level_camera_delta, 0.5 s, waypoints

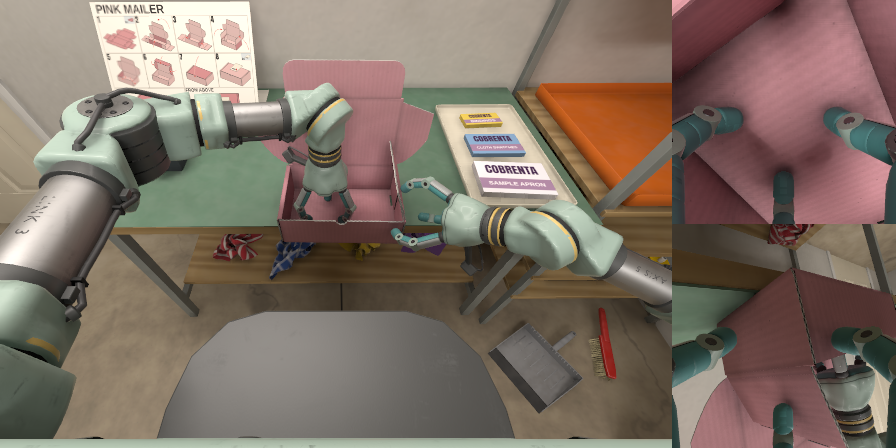R 145 449 376, -64 50 58, -74 -60 -29, 81, tips 0 -48 146, 42 24 146, -43 24 147. L -22 508 434, -1 100 0, 5 0 100, 67, tips 0 42 147, 37 -22 146, -33 -20 146. Base. Head 0 52. Camera 525, 0 79 61, 100 0 0

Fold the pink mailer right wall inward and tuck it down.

R483499509487479462488t500507500i492495499m510496499 L500510499500500499503t500501500i496502500m492496502 B500500500
